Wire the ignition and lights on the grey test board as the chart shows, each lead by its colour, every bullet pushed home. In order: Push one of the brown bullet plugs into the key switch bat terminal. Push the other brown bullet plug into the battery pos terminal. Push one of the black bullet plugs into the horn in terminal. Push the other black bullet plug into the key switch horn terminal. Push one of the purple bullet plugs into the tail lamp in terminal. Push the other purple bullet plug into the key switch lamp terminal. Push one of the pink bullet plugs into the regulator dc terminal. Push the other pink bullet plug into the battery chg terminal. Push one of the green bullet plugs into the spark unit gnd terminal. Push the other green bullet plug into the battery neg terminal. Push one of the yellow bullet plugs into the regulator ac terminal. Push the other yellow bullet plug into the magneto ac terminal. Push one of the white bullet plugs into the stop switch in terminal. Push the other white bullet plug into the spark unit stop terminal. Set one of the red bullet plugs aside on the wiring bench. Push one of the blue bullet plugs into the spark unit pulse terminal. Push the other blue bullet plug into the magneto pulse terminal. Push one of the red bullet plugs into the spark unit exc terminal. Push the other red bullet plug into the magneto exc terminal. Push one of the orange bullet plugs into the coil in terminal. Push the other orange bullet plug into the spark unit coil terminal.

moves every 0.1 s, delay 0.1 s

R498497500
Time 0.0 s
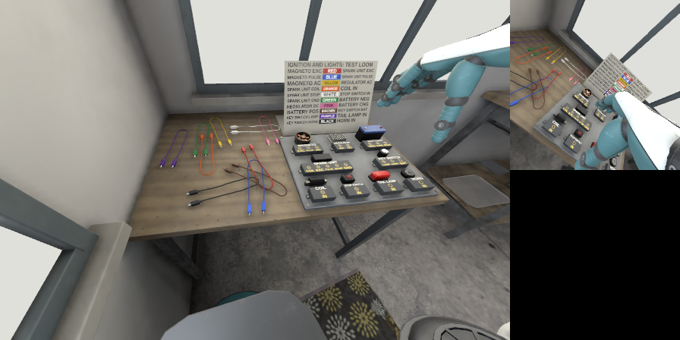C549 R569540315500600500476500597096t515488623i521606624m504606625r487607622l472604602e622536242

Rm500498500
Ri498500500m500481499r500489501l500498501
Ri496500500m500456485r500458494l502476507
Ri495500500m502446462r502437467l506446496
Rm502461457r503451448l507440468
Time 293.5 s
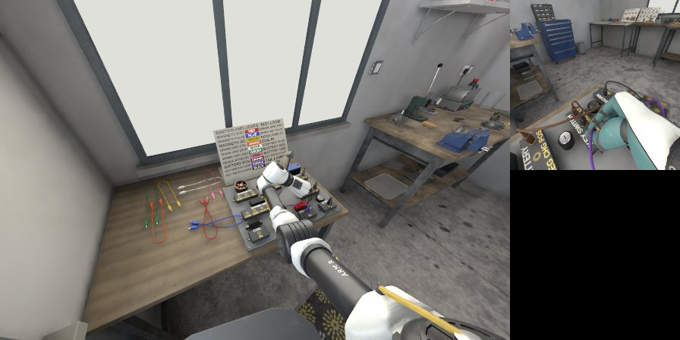C540 R562651394535578552582501443000t517535625i518546621m507544570r490541563l479540557e530611307

hold
R499520498r500500501
Rm500500501l500500501
hold
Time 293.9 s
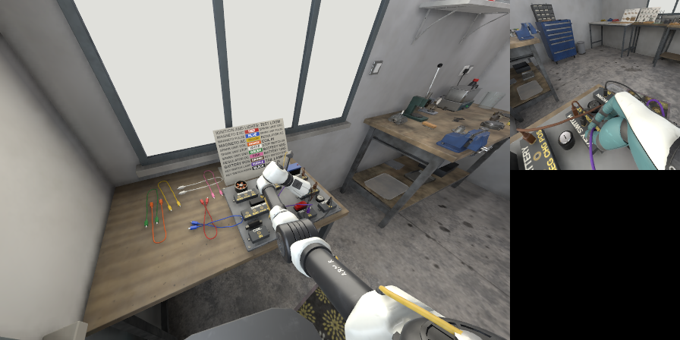C540 R561651394535578552582501443000t517534625i518546622m507544571r490541564l479540557e530610308

hold
R500519497
R502519496
R503520497
R502521498
R501521498
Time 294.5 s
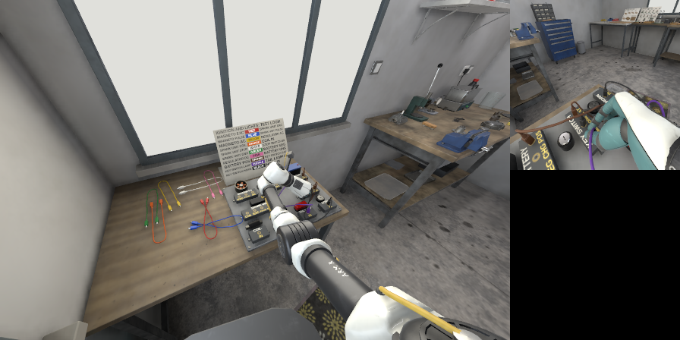C540 R562651393535578552582501443000t517534625i518545621m507544572r490541564l478540558e531611307

R500522497
R499522497
R497522497
R497522498
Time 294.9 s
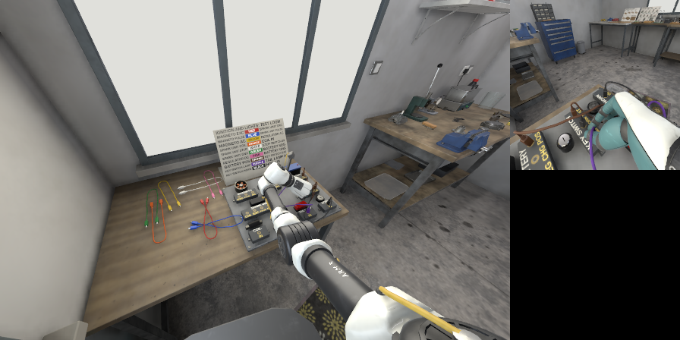C540 R563651393535578552582501443000t518533625i518545621m507544572r490541564l478540558e531612307

R497522499
R498521499
hold
hold
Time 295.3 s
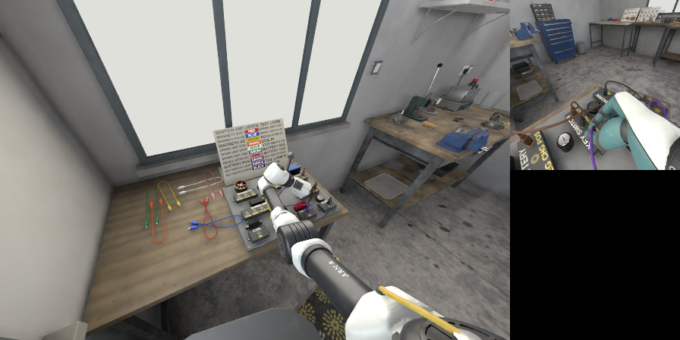C540 R562652393535578552582501443000t518534625i518546622m507544572r490541564l478540558e530611307

R501502503500500500500
hold
hold
Ri500501500r500500501
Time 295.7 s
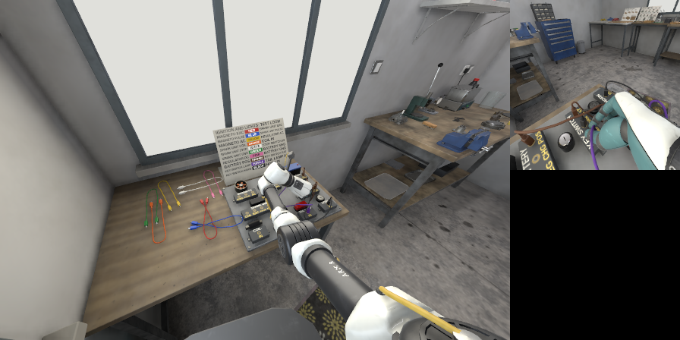C540 R563651393535578552582501443000t517536625i517553625m507544572r490541564l478540558e531611306

hold
hold
hold
R501501502
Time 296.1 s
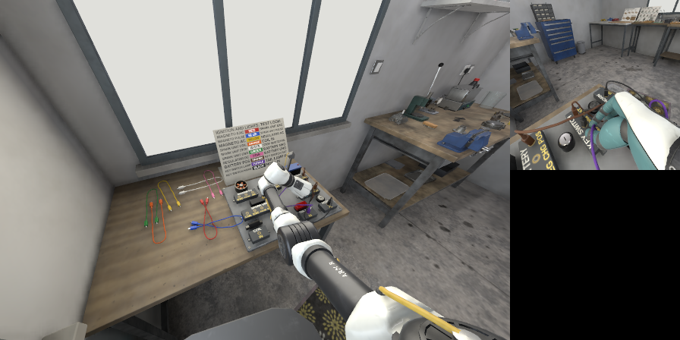C540 R563651393535578552582501443000t517536625i517554625m507544572r490541565l478540558e531612306

hold
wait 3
R500502502t498502499i500501500m500500501
Rt498498500i499505501l500499501
Rt498495500i499508501m500500502r500499501l500500501
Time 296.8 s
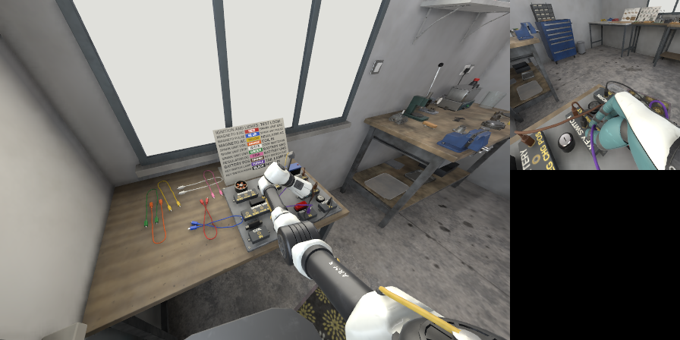C540 R563651393535578552582501442000t517536625i517554625m507544572r490541565l478540558e531612306

Rt498494499i499508500
Rt498495500r500500501l501500501
Rt498496500
Rt498497500i499502500
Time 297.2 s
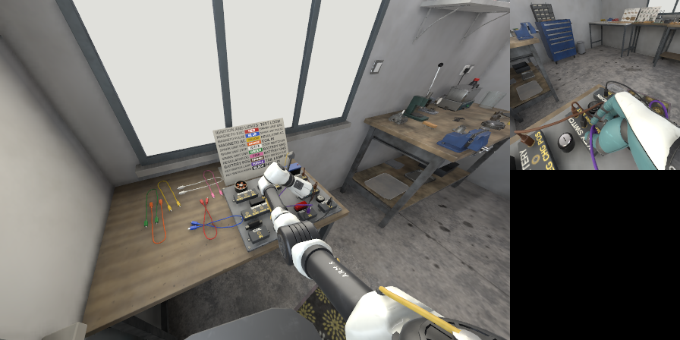C540 R563651393535578552582501442008t516530624i516562625m507544574r490540566l479539559e531612306

Rt499499499
R500507500499500501500t500501500
R498514496497500501500
R496514493497499501500
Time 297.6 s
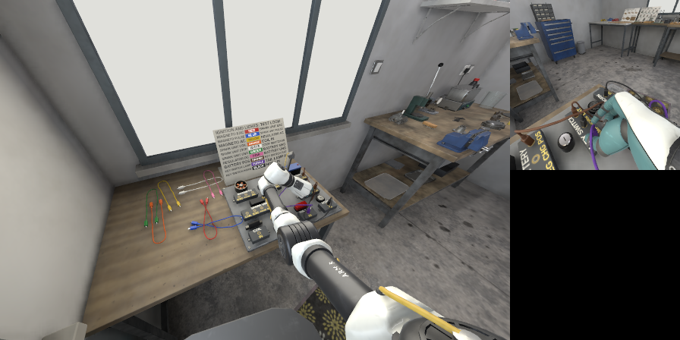C540 R563652393535578552582501443011t515528624i515564625m507544574r490540566l479539560e531612306

R496505494498499501500t500502500
R496492494
R495481494
R494474492
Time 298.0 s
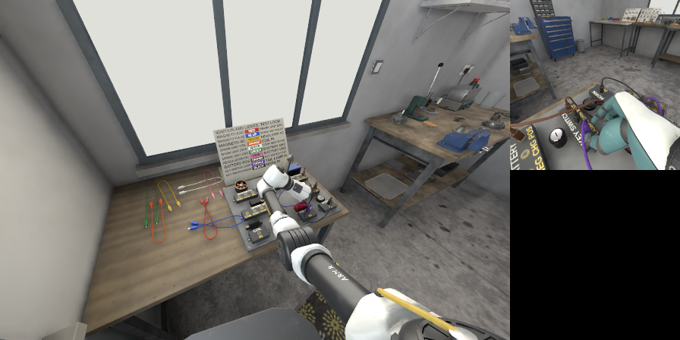C540 R561653389533580550582501443010t515529625i515564625m507544574r490540566l479539560e530614303

R494467492
R494466492
R495468494
R497475497
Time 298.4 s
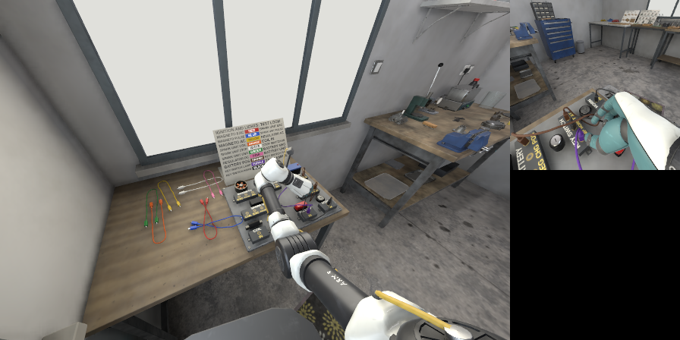C540 R558641386533580550582501443009t515530625i515564625m507544574r490540566l479539560e529617300

R499482500
R500491501
R500497501
hold
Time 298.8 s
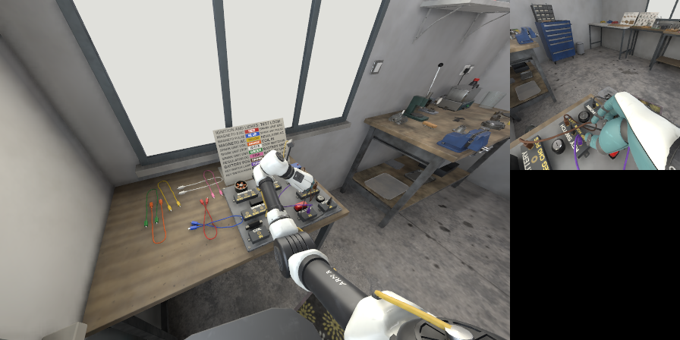C540 R557633384533580550582501443009t515530625i515564625m507544574r490540566l479539560e528616301

hold
hold
B501501502
B506503511
B516507526
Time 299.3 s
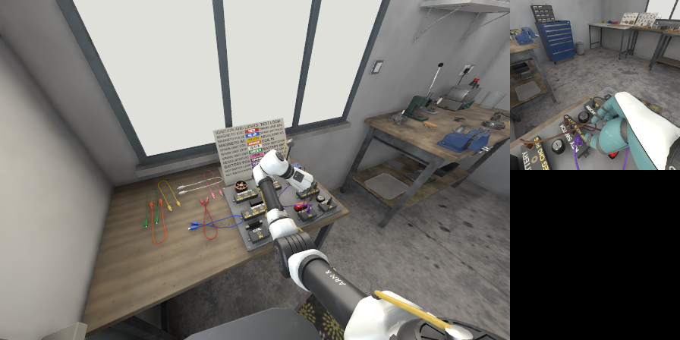C540 R557633384533580550582501443009t515530625i515564625m507544574r490540566l479539560e528616301

R499502504 B526512544
B535517558
B540521568
B541522569
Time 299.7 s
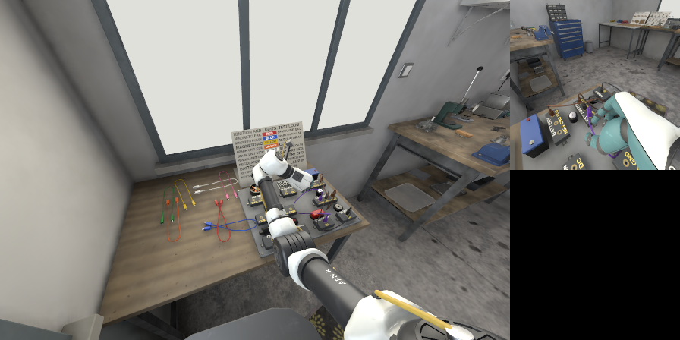C540 R556633385533580550582501443009t515530625i515564625m507544574r490540566l479539560e526616303

B539521568
B535517559
B527513547
B517509530
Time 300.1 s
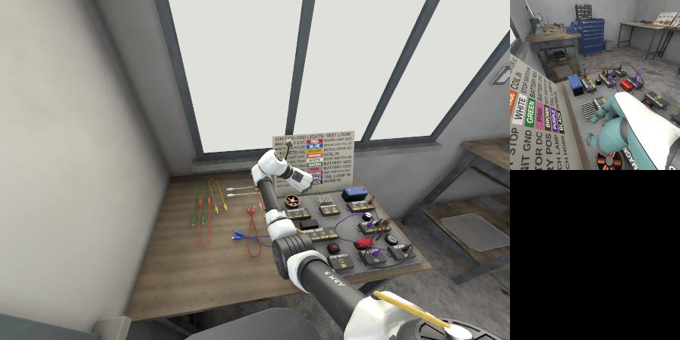C541 R554634381533581549582500443009t515530625i515564625m507544574r490540566l479539560e523616294

B507504513
hold
hold
hold
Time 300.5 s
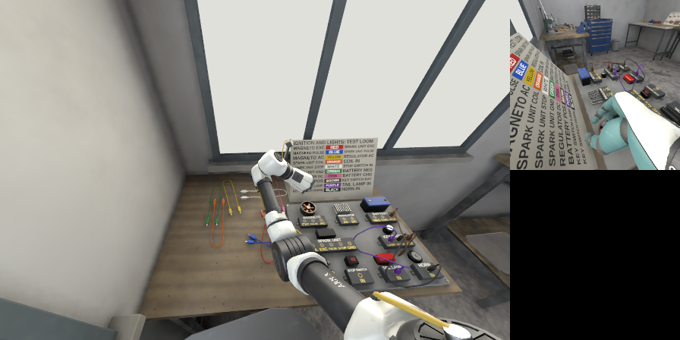C541 R555632381534580550582501443009t515530625i515564625m507544574r490540566l479539560e525617295

hold
hold
hold
hold
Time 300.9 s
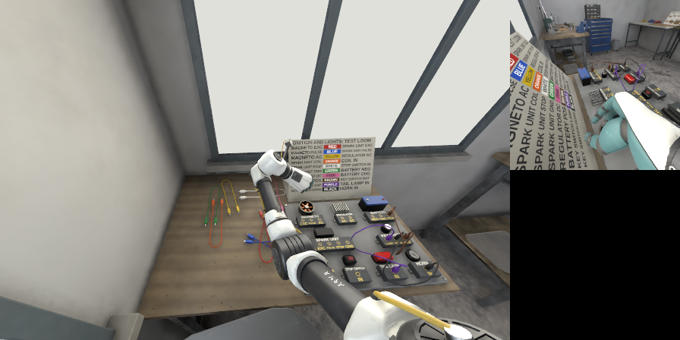C541 R554633382533580550582501443009t515530625i515564625m507544574r490540566l479539560e523616296

hold
hold
hold
R496497502499498500500
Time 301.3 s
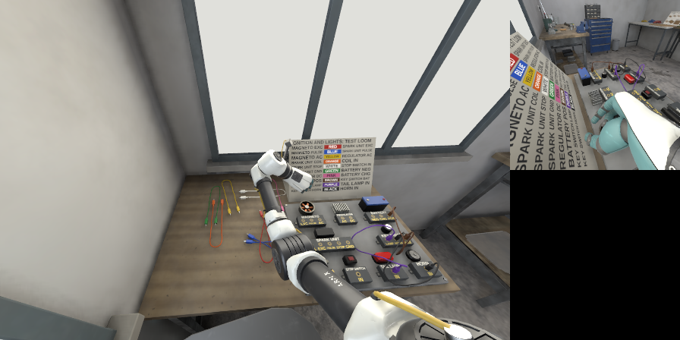C541 R554633382533580550582501443009t515530625i515564625m507544574r490540566l479539560e524617296

R493495505498494500500
R489495508495489500500
R485496509491485501500
R481497509486481503500
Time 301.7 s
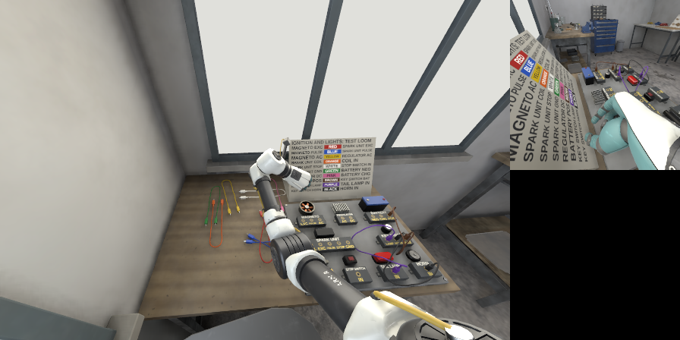C541 R552632384530582549586499449009t515530625i515564625m507544574r490540566l479539560e523616297

R477499506481478504500
R475503500476477504500
R473507494472477503500
R473508487470480502500
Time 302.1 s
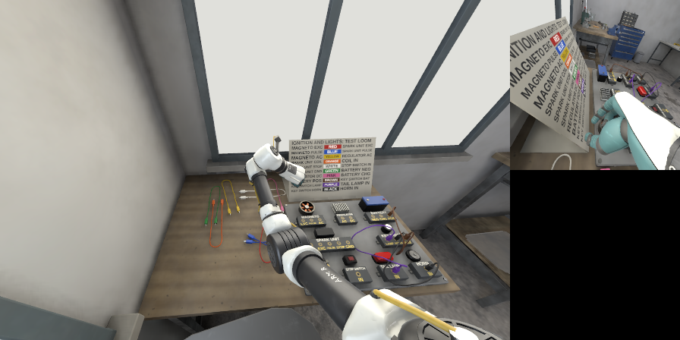C541 R543633386514593534597495476009t515530625i515564625m507544574r490540566l479539560e520612299

R475510483471483501500
R478509481474486500500
R482509483478490500500
R487506486484493500500
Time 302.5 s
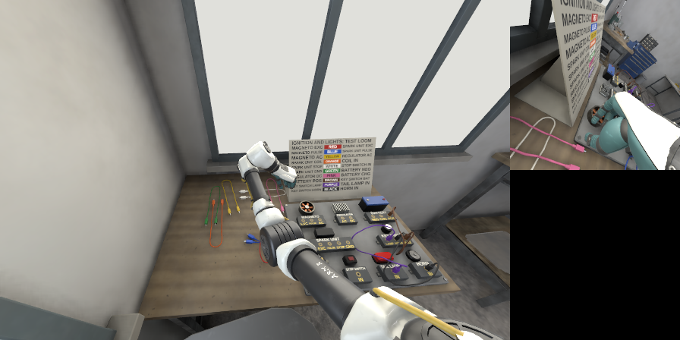C541 R533638379507600498600493503009t515530625i515564625m507544574r490540566l479539560e516608301

R492503489490496499500
R496500493495498499500
hold
R499498499
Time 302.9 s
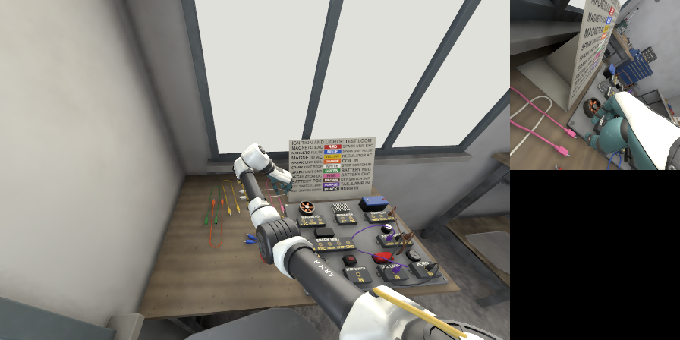C541 R530640374509598482599493511009t515530625i515564625m507544574r490540566l479539560e513606302

hold
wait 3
R499497497
R499496496
R499496496
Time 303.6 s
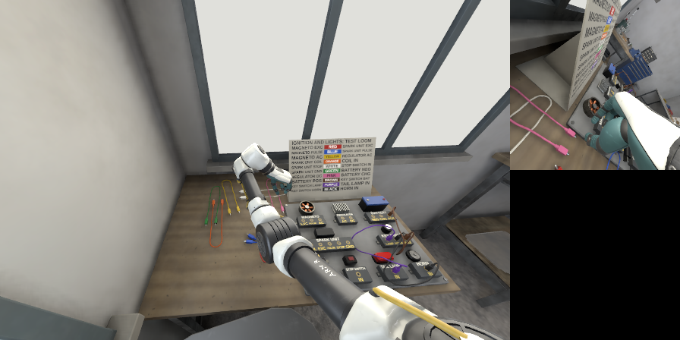C541 R530640374509598482599493511009t515530625i515564625m507544574r490540566l479539560e513606302

R499497498
hold
hold
R497503498500500501500t500498500i500502500
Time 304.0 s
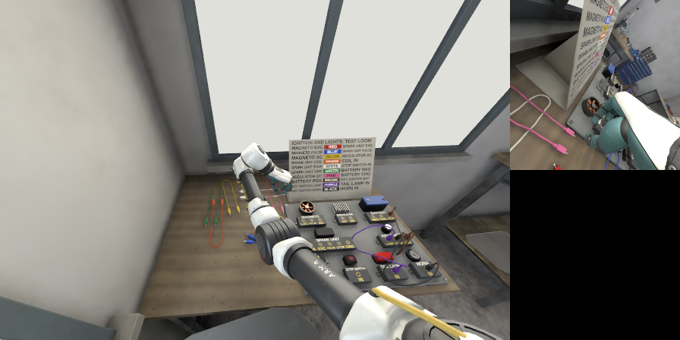C541 R529639374509598482599493511009t515530625i515564625m507544574r490540566l479539560e513606302

R495509497500501502500
R491520496500502502500
R489528496500502503500
R487534495500502503500
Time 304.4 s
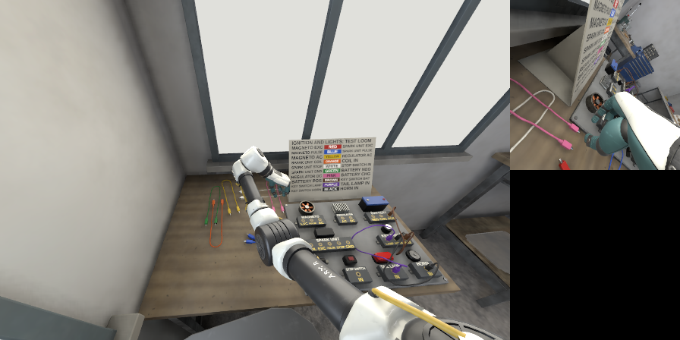C541 R527645373506598482599496509012t515528625i515566625m507544574r490540566l479539560e513607301

R487534495500502504500
R489529495
R493522497500501502500
R496514498
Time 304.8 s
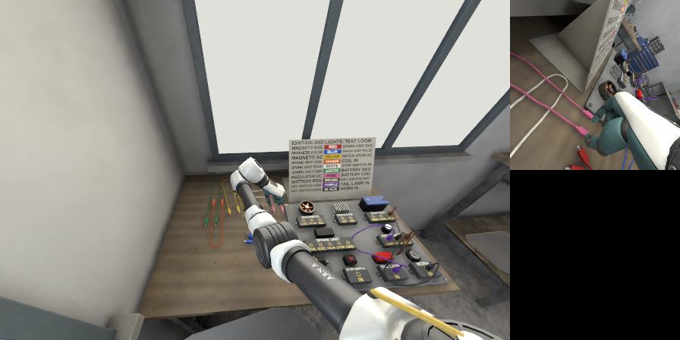C541 R523658372502598481600500507012t515528625i515566625m507544574r490540566l479539560e512608300

R498511498
R499509498
R500508498
R500505499
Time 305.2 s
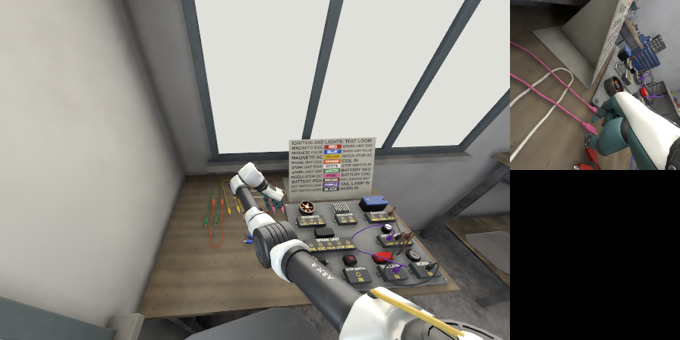C541 R522663372501598481600500507012t515528625i515566625m507544574r490540566l479539560e512607300

R500503499
hold
hold
hold
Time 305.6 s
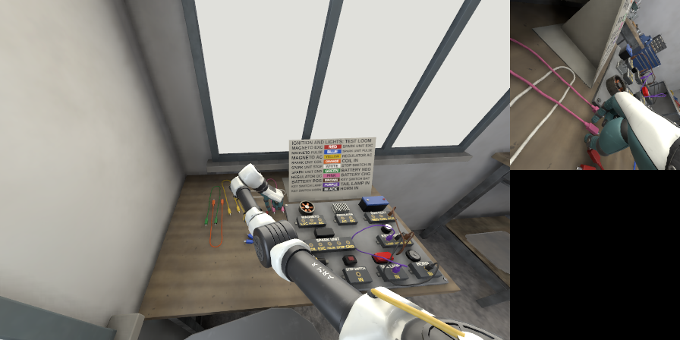C541 R522665372501598481600500507012t515528625i515566625m507544574r490540566l479539560e512607301

Rt500506500i500496500
hold
Rt500507499i500496500
Rt501506499i501495500
Rt501505500
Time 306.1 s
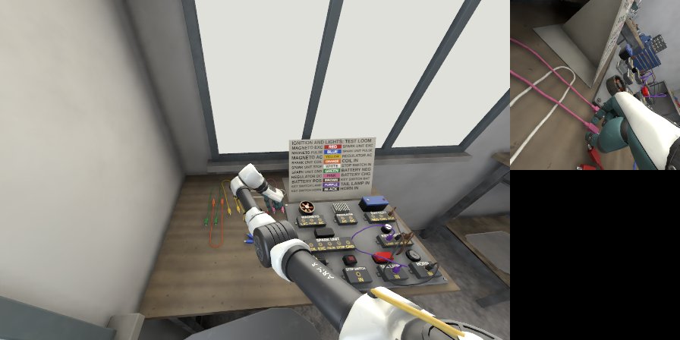C541 R522665372501598481600501507006t514533625i515562625m507544574r490540566l479539560e512607301

Ri500495500
Rt500501499i500497499
Rt500506497i501492497m500500498r500500498l500500499
Rt501512495i502487495m500500497r500500497l500500497
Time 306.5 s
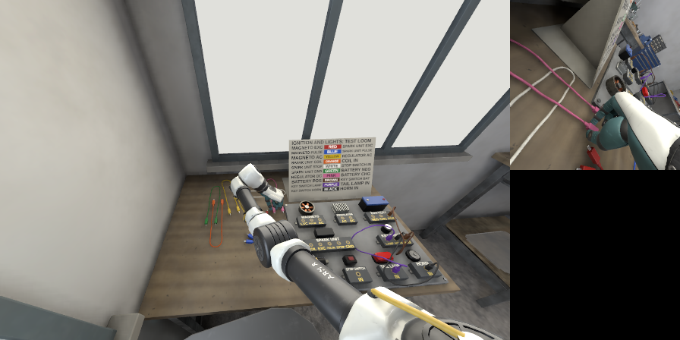C541 R522665372501598481600500507002t515536625i515560626m507544574r490540566l479539560e512607301

Rt501514495i502487495m500500497
Rm500500497r500500497l501500497
Rt502510497i502490497m500500497r500500497
Rt501506498i501494498m500500497r500500497l501501498
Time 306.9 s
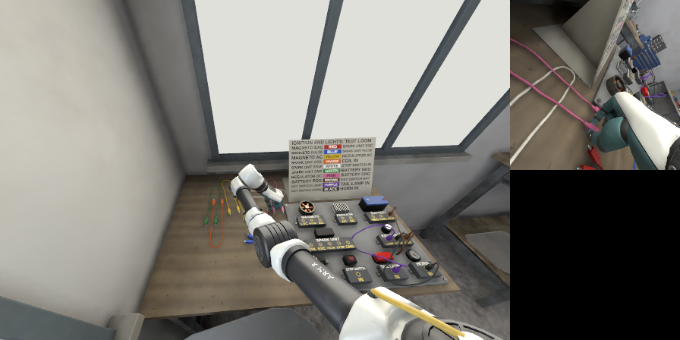C541 R522665372501598481600500507000t515537623i516558625m507544571r490540563l479539557e512607301

Rt501505499i501496499m500500497r500500497l500500498
Rm500500497l500500498
Rt501507498i501493498m500500497r499501498l500501498
R500497499t502512496i502488496
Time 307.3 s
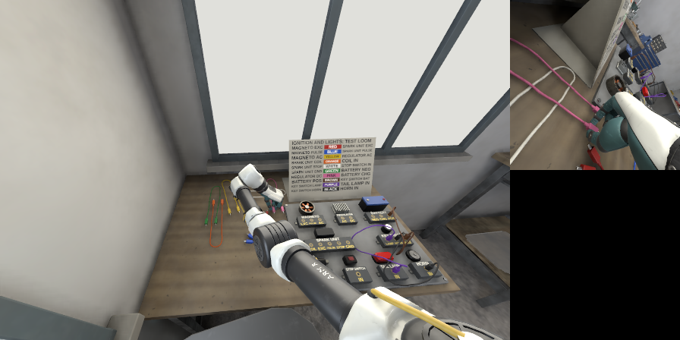C541 R522665372501598481600500507001t515536624i516559625m507544567r491540559l479540554e512607301

R500495499t502518493i503483493m500500498l500501499
R500489499501499500500t502515494i502485494m500501498r500501498l500501499
R499482498501498500500t501510497i501490497l500501498
R497471499502495500500
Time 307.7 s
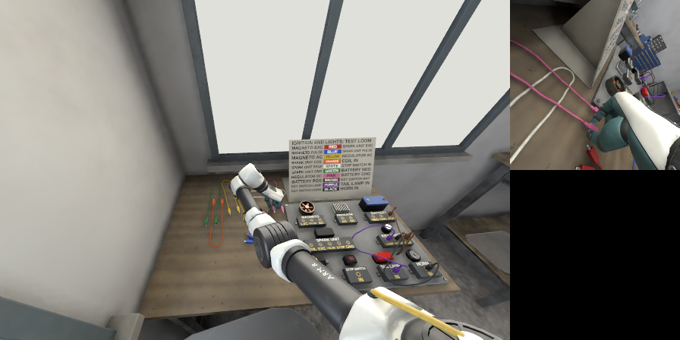C541 R522663372501598481600500507000t515537623i516558625m507545564r490541558l478541552e512608300

R496463500502493501500r500501499
R495453501503489501500m500500499
R494447502503486501500
R491442504503484501500
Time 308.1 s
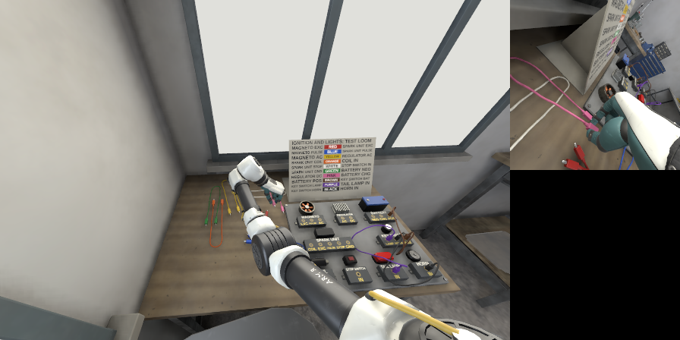C541 R521650372501599484599501516000t515537624i516559625m507545563r490542556l478542551e511611297

R489440506502482501500r500501500
R487439507502481502500
R486439508502481502500
R485439508502481502500
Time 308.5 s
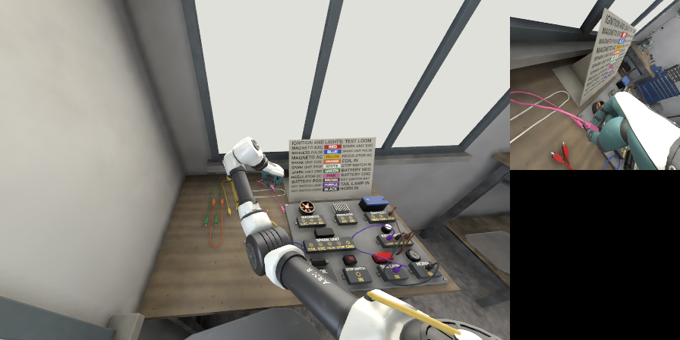C541 R517628375503599488592502539000t515537624i516559625m507545563r490543556l478542551e507608297

R485440508502482502500
R483439509502481502500
R483439509502481502500
R483440510501482502500
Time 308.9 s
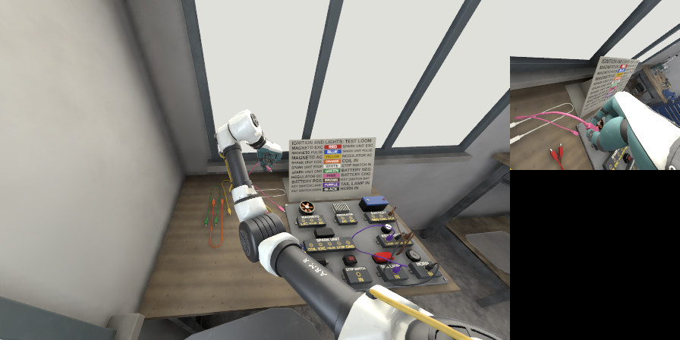C541 R512604379502600492579503561000t515537624i516559625m507545563r490543556l478542551e503599302

R483440510501482503500
R482442510501482503500
R483445509501483503500
R485452508501486502500
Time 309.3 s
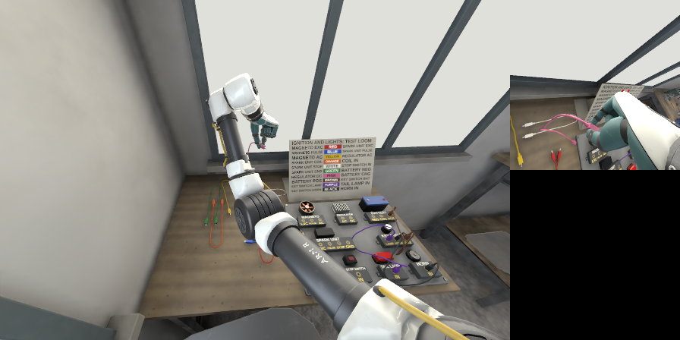C541 R505582383501600493561505579000t515537624i516559625m507545563r490543556l478542551e501584308

R488461506501489502500
R492473504501492501500
R494482502501495501500
R497491501
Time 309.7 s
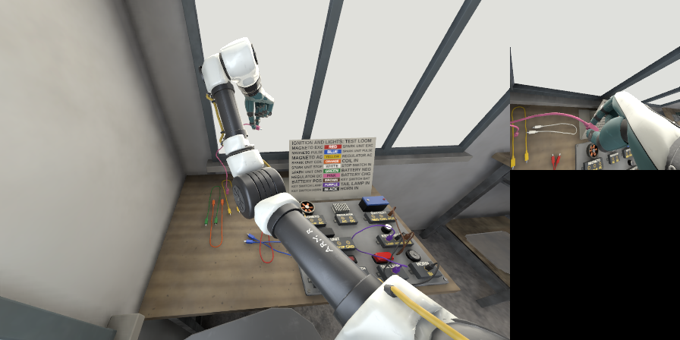C541 R500566387500600494547505588000t515537624i516559625m507545563r490543556l478542551e501571312

R498495499
hold
R499498498500499500500
hold
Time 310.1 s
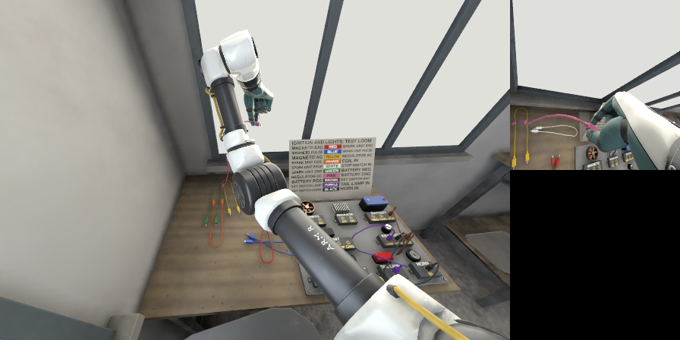C541 R500564387499600494546505589000t515537624i516559625m507545563r490543556l478542551e501569312

hold
hold
hold
hold
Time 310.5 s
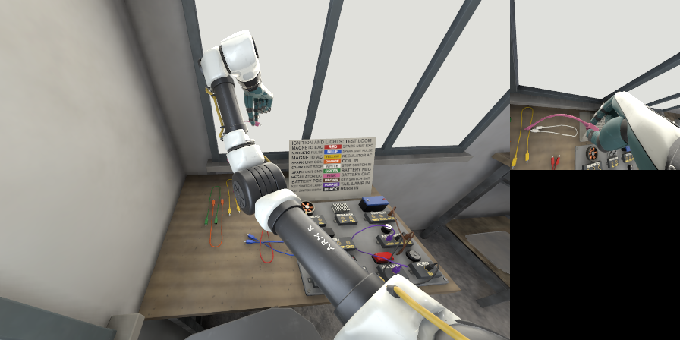C541 R500564387500600494545505589000t515537624i516559625m507545563r490543556l478542551e501569312

hold
hold
hold
hold
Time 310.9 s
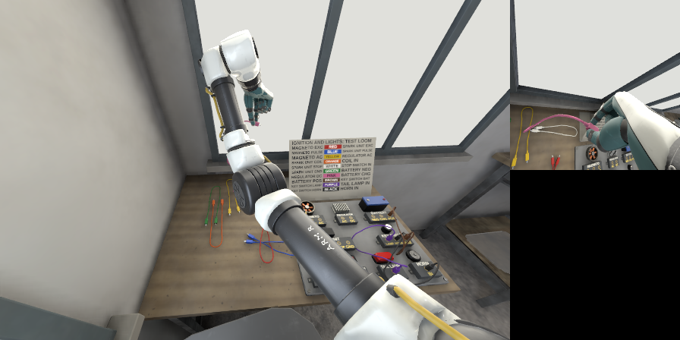C541 R500564387500600494545505589000t515537624i516559625m507545563r490543556l478542551e501569312

hold
hold
hold
hold
